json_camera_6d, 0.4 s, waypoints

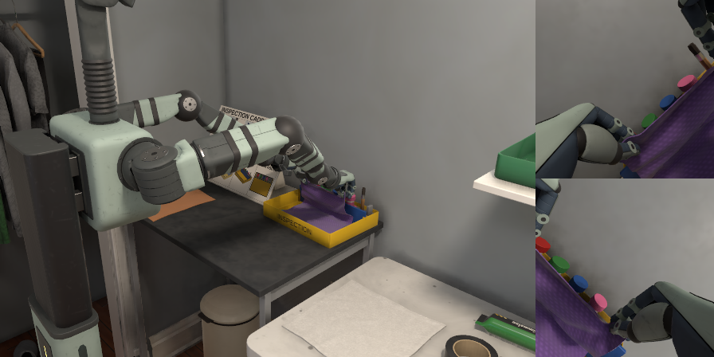R 240 47 1575, 23 72 66, 70 -59 40, 0, tips 11 33 105, 17 41 105, 4 42 106, -10 38 103. L 131 7 1694, 39 77 50, -69 61 -39, 0, tips 12 -33 105, 19 -43 106, 4 -42 106, -10 -38 103. Base. Camera 757, 0 -93 -38
{"right": {"position": [0.240, 0.047, 1.575], "rotation": [-0.679, -0.365, 0.637, 0.698, -0.592, 0.404], "gripper": 0.000, "thumb": [0.011, 0.033, 0.105], "index": [0.017, 0.041, 0.105], "middle": [0.004, 0.042, 0.106], "ring": [-0.010, 0.038, 0.103]}, "left": {"position": [0.131, 0.007, 1.694], "rotation": [0.607, 0.196, -0.770, -0.693, 0.605, -0.392], "gripper": 0.000, "thumb": [0.012, -0.033, 0.105], "index": [0.019, -0.043, 0.106], "middle": [0.004, -0.042, 0.106], "ring": [-0.010, -0.038, 0.103]}, "base": [0.000, 0.000, 0.000]}

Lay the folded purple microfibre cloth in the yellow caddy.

{"right": {"position": [0.197, 0.099, 1.557], "rotation": [-0.671, -0.372, 0.642, 0.725, -0.511, 0.462], "gripper": 0.000, "thumb": [0.014, 0.048, 0.100], "index": [0.017, 0.032, 0.102], "middle": [0.004, 0.036, 0.103], "ring": [-0.010, 0.039, 0.103]}, "left": {"position": [0.092, 0.051, 1.675], "rotation": [0.617, 0.194, -0.763, -0.722, 0.525, -0.451], "gripper": 0.000, "thumb": [0.013, -0.047, 0.101], "index": [0.017, -0.033, 0.103], "middle": [0.004, -0.037, 0.104], "ring": [-0.010, -0.039, 0.102]}, "base": [0.000, 0.000, 0.000]}
